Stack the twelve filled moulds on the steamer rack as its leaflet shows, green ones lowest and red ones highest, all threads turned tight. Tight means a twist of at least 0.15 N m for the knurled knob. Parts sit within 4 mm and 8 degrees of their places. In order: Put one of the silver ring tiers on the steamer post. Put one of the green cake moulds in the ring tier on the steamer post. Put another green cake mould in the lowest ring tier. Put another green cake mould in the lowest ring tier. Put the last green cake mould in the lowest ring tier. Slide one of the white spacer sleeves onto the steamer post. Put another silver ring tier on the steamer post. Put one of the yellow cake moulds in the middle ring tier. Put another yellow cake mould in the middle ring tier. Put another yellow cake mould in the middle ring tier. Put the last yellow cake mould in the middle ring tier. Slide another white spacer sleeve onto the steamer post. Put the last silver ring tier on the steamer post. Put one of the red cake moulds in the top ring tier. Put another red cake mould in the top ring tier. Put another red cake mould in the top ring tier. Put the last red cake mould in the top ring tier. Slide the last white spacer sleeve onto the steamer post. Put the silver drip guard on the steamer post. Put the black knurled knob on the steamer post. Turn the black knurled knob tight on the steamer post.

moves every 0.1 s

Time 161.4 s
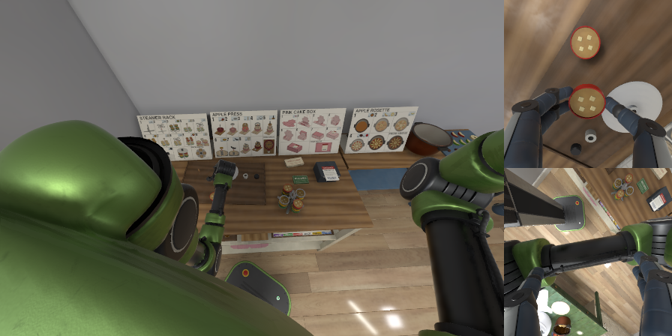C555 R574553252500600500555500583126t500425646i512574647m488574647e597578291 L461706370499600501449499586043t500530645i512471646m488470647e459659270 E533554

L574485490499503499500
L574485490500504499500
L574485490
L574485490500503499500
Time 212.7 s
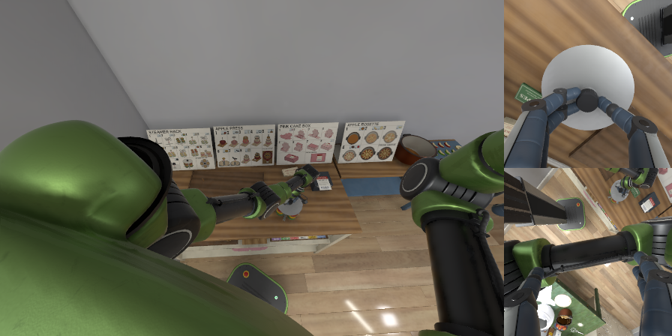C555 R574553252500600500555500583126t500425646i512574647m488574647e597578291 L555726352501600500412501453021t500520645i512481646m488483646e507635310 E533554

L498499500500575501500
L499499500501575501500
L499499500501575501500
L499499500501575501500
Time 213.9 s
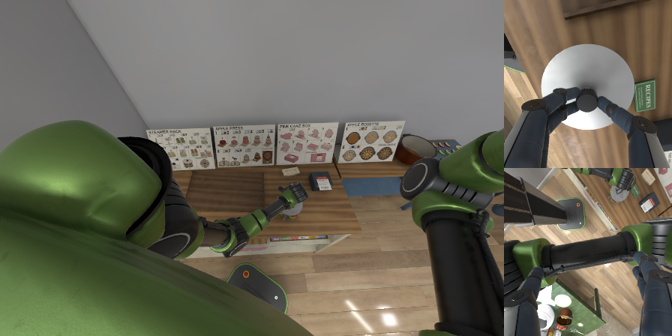C555 R574553252500600500555500583126t500425646i512574647m488574647e597578290 L555726352499600499531501595022t500520645i512481646m488482646e480655285 E533554

L499499500502535499500
L499499500501519499500
hold
hold
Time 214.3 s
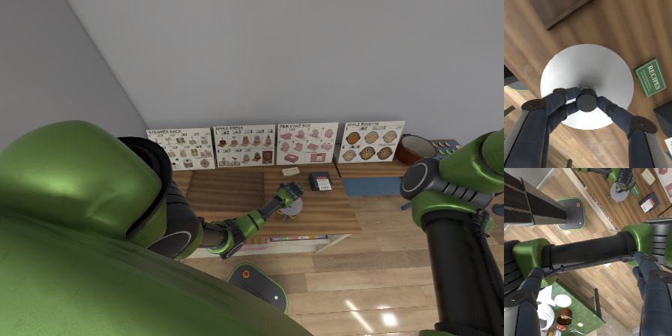C555 R574553252500600500555500583126t500425646i512574647m488574647e597578291 L555726352500600500558500581022t500520645i512481646m488482646e477656285 E533554

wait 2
Lt500491497i500508498m500507498
Lt500501500i500501500m500501500
Lt500501500i500499500m500499500
Lt500502500i500497500m500498500
Lt500503500i500496500m500496500
hold
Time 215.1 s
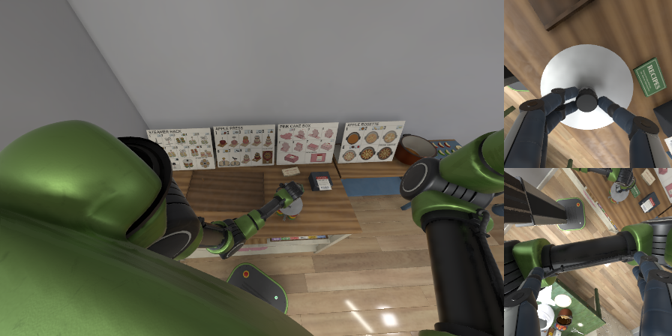C555 R574553252500600500555500583126t500425646i512574647m488574647e597578291 L555725352500600500559500581028t500523645i512477647m488479646e477656285 E533554

hold
Lm500498500
L499499499500492500500t500501500i500499500m500498500
L499499499500479500500
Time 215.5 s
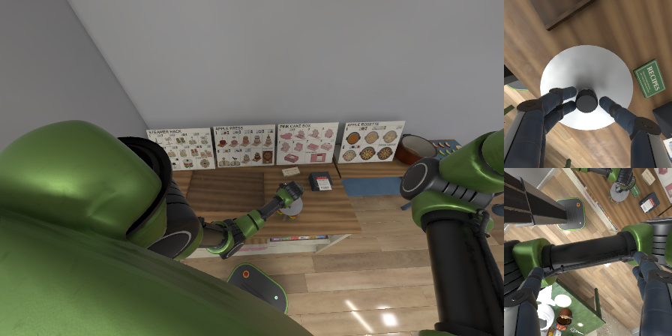C555 R574553252500600500555500583126t500425646i512574647m488574647e597578291 L555725352500600500557500582032t500525645i512475647m488476646e477656284 E533554

L498500499500462500500t500501500
L498500500500446500500m500499500
L498500500500435500500t500501500
L499498501501429500500
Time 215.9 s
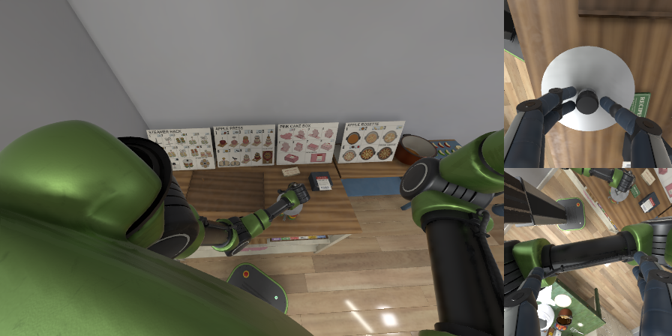C555 R574553252500600500555500583126t500425646i512574647m488574647e597578291 L555726352500600499500501600034t500526645i512475647m488475646e482655286 E533554

L499498500501426501500
L499498500501426501500
L499498500500426501500
L499498499500426501500
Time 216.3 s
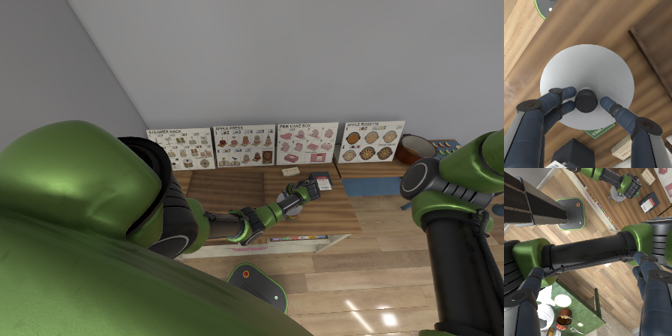C555 R574553252500600500555500583126t500425646i512574647m488574647e597578291 L555726352501600500426501568035t500526645i512475647m488475646e494649293 E533554

L498498499499425501500
L498498498499425501500
L498498498499426501500
L498498498498426501500
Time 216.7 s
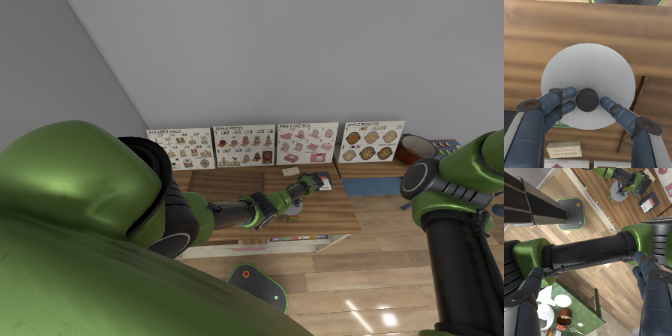C555 R574553252500600500555500583126t500425646i512574647m488574647e597578290 L555726352501600502400501501035t500527645i512475647m488475646e505640303 E533554

L498498498498426501500
L498498498498426500500
L498498498498425500500
L499498498498425500500
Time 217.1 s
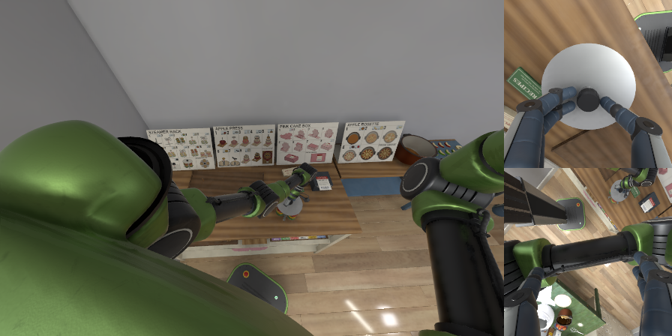C555 R574553252500600500555500583126t500425646i512574647m488574647e597578290 L554726351499600501440501420035t500527645i512475647m488475646e506635311 E533554

L499498498498425499500
L500498498499426499500
L500498498499426499500
L500498498499426499500
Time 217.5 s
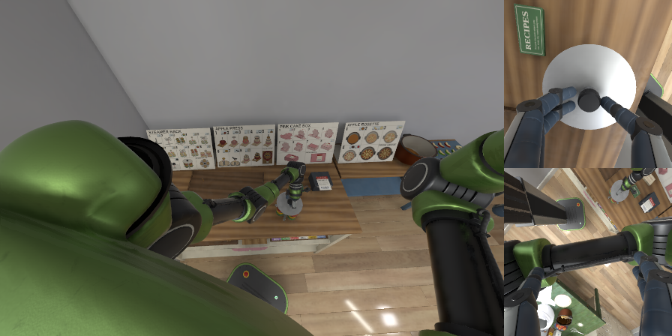C555 R574553252500600500555500583126t500425646i512574647m488574647e597578290 L555726351498600501518501402035t500527645i512475647m488475646e497642309 E533554

L500499498499425498500
L500499498500425498500
L500499499500430498500
L501498499500439498500
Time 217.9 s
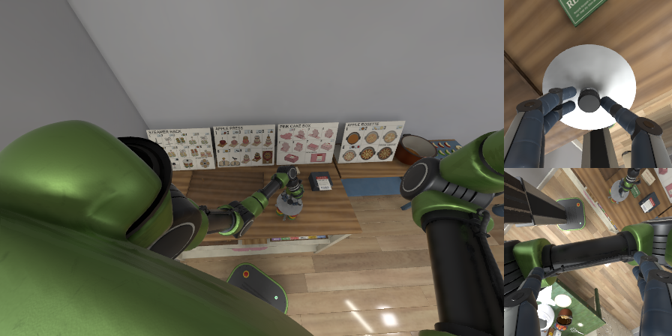C555 R574553252500600500555500583126t500425646i512574647m488574647e597578290 L555726351498600500584501445035t500527645i512475647m488475646e485650299 E533554

L501498499500455498500t500492500i500509500m500508500
L501498499500474498500t500489500i500511500m500511500
Lt500498500i500502500m500502500
L499500500501496499500t500495497i500503498m500503498
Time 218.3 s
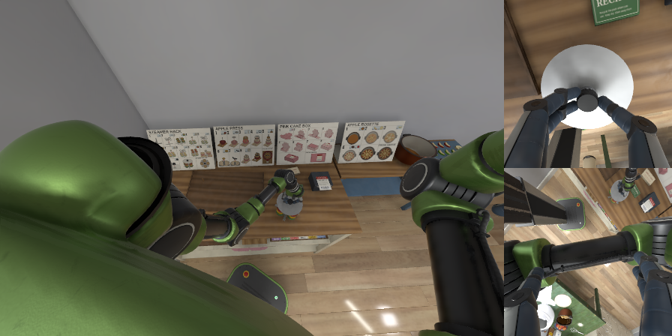C555 R574553252500600500555500583126t500425646i512574647m488574647e597578291 L555725351500600499596500473026t500522646i512481647m488479647e481653294 E533554

L499500500t500487494i500508496m500509496
Lt500481491i500513494m500514494
L499499499500508500500t500483493m500513495
L499498499500521500500t500481493i500513496m500515495
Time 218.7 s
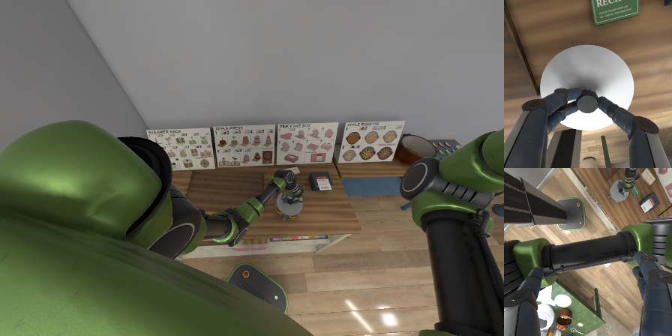C555 R574553252500600500555500583126t500425646i512574647m488574647e597578290 L555726351500600499595500470021t500520644i512483645m488481645e480654293 E533554

L499498499500538500500
L498498499500554500500
L498498499500566500500
L498499499500572499500
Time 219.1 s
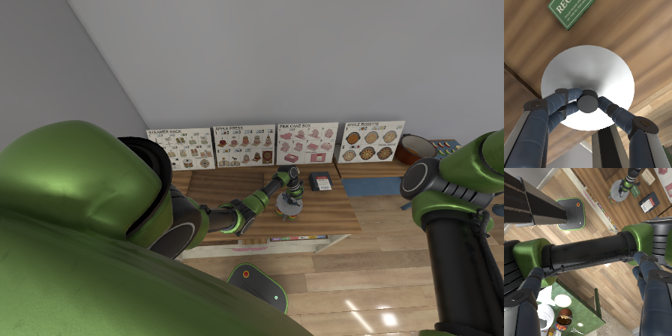C555 R574553252500600500555500583126t500425646i512574647m488574647e597578291 L555726351499600501563501422021t500521644i512484646m488481645e486650301 E533554

L498499499499574500500
L498499499499574500500
L497498499499574501500
L497499499499574501500
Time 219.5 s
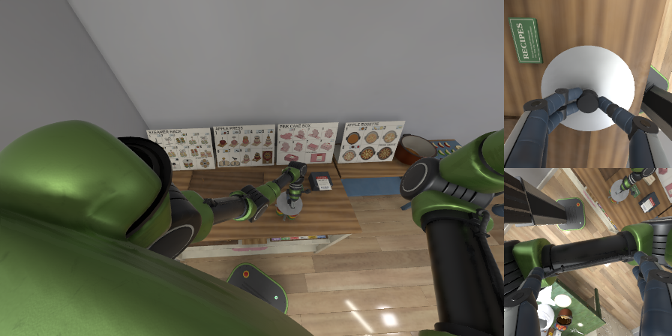C555 R574553252500600500555500583126t500425646i512574647m488574647e597578291 L555726351500600501495501400021t500521644i512484646m488481645e498641310 E533554

L497499499499575501500
L497499500499575501500
L496499500500575501500
L496499500500575501500
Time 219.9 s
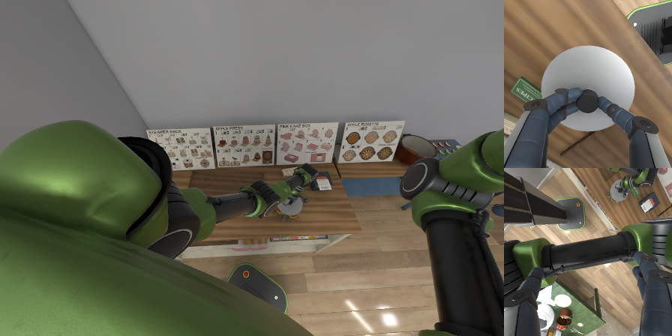C555 R574553252500600500555500583126t500425646i512574647m488574647e597578291 L555726351501600500417501444021t500520644i512483646m488481645e507634311 E533554

L497499500501575501500
L497499501501574501500
L497499501501574501500
L498499501501574501500
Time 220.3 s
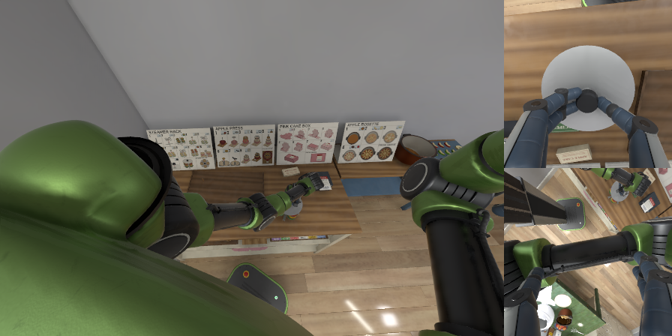C555 R574553252500600500555500583126t500425646i512574647m488574647e597578291 L555726352501600499403501524021t500520644i512483646m488481646e504641302 E533554

L498499501502575501500
L498499501502574500500
L499499501502574500500
L499499501501574500500
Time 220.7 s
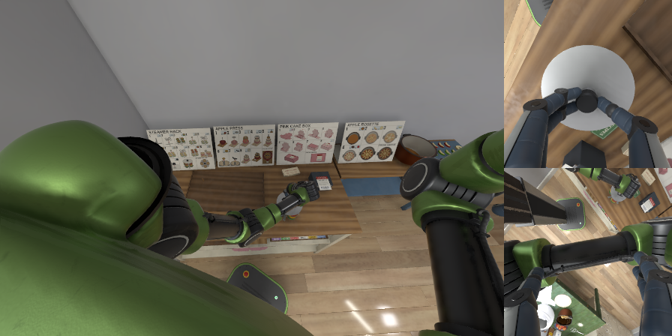C555 R574553252500600500555500583126t500425646i512574647m488574647e597578291 L555726352500600499452501588021t500520644i512483646m488481646e493650292 E533554

L499499501501574500500
L499499500501574499500
L500499500502569499500
L500499500502560498500
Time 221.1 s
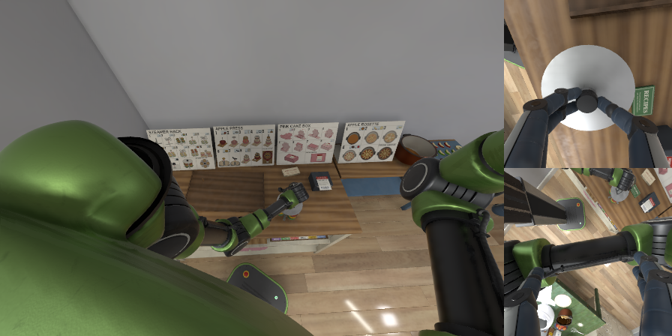C555 R574553252500600500555500583126t500425646i512574647m488574647e597578290 L555726352499600499531502595021t500520644i512483646m488480646e481655286 E533554

L500499500502544498500
L499499500502526498500t500483493i500514494m500516494
L499499500501512499500
hold
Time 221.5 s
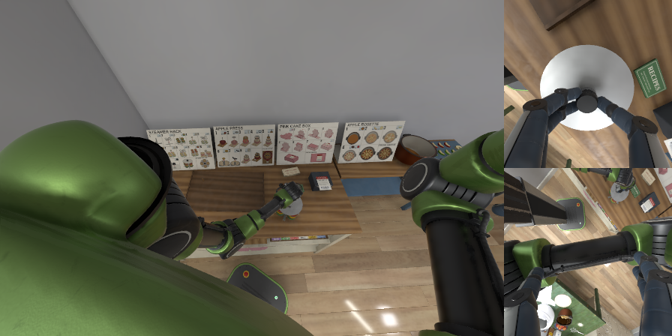C555 R574553252500600500555500583126t500425646i512574647m488574647e597578291 L555726352500600500558500581021t500520644i512483646m488480646e477656285 E533554

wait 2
Lt500487495i500510496m500512496
Lt500496499i500504499m500504499
Lt500501500i500499500m500499500
Lt500502500i500498500m500498500
Lt500503500i500497500m500497500
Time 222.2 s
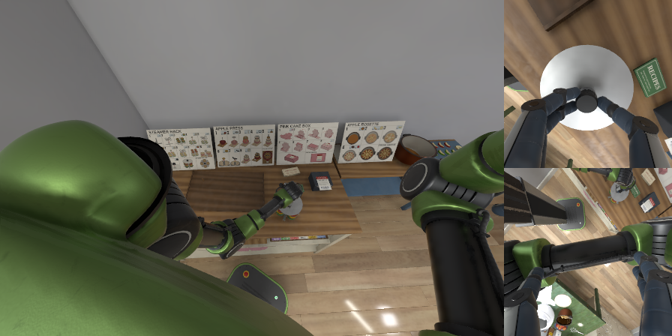C555 R574553252500600500555500583126t500425646i512574647m488574647e597578291 L555726352500600500559500581024t500521644i512481646m488478646e477656285 E533554

hold
hold
hold
L499499499500497500500t500501500i500497500
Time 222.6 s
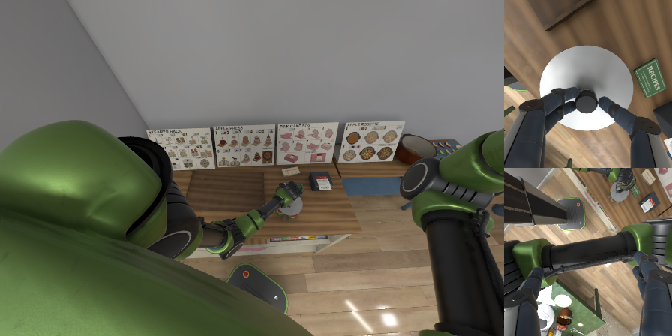C555 R574553252500600500555500583126t500425646i512574647m488574647e597578290 L555726352500600500558500581029t500524644i512478646m488476646e477656284 E533554

L499499499500486500500t500502500m500499500
L499499499500471500500t500502501i500497500
L499500499499454501500t500502501
L499500499499440501500
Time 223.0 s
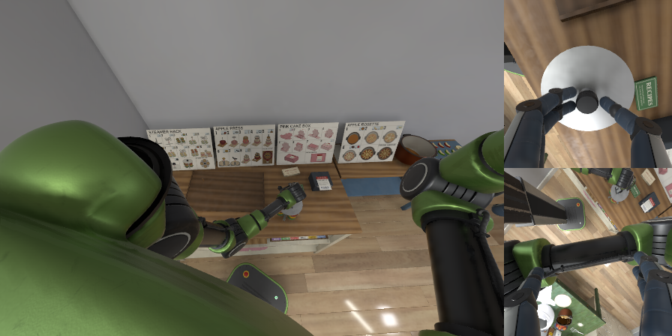C555 R574553252500600500555500583126t500425646i512574647m488574647e597578291 L555726352500600499528501596034t500526645i512475646m488475646e479656285 E533554

L499499500500431501500m500499500
L500498500501427501500
L499498500502426501500
L499498500501426501500
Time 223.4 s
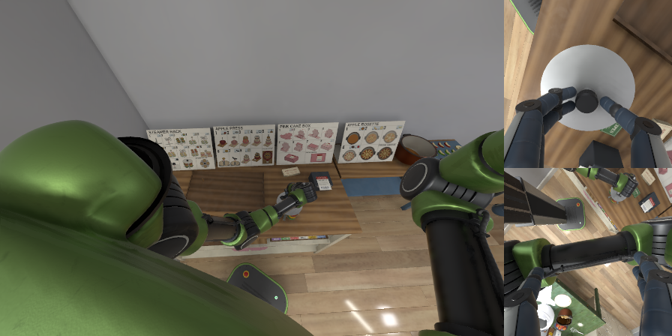C555 R574553252500600500555500583126t500425646i512574647m488574647e597578291 L555726352501600499450501587034t500526645i512475646m488475646e490651290 E533554

L498498499501425501500
L498498499500425501500
L498498499499426501500
L498498498499426501500
